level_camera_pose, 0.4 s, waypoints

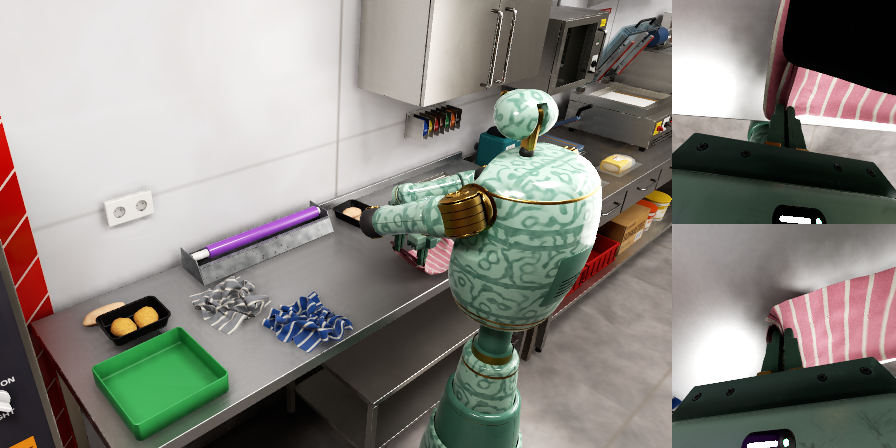R 254 1031 1717, -2 100 2, 83 0 56, 4. L 321 1030 1621, -1 100 1, 83 0 56, 2. Base. Camera 1105, 1 48 88, 100 -3 0
R563758679498600502583500556004 L580757655499600501583500556002 B500500500

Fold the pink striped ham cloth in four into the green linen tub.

R566747683495600506585501553006 L582747658496600504585502553000
